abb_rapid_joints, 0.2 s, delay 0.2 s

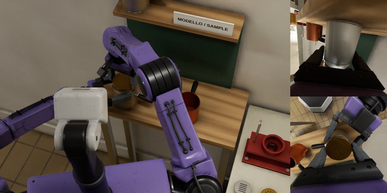R joints 138 -12 12 77 20 -70 70, 570 -90 122, 0 0 -100, 57 82 0, 80. L joints 70 30 88 83 3 -26 -100, 570 -88 81, 21 -97 -14, 98 21 0, 85. Torso joints 753. Base. Camera -336 -101 1277, 58 -4 -81, -13 -99 -5
T_ROB_R: MoveAbsJ [137.6,-12.3,12.1,77.0,20.3,-69.7,70.4], vmax, fine, tool0;
T_ROB_R: g_MoveTo 79.8;
T_ROB_L: MoveAbsJ [70.4,29.6,87.7,83.1,3.3,-25.8,-100.3], vmax, fine, tool0;
T_ROB_L: g_MoveTo 85.0;
Set_torso [752.8];
Set_base [0.0,0.0,0.0];

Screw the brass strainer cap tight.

T_ROB_R: MoveAbsJ [137.2,-11.8,12.8,76.7,18.8,-70.0,66.6], vmax, fine, tool0;
T_ROB_R: g_MoveTo 92.7;
T_ROB_L: MoveAbsJ [70.5,29.6,87.6,83.0,3.3,-25.8,-100.3], vmax, fine, tool0;
T_ROB_L: g_MoveTo 75.0;
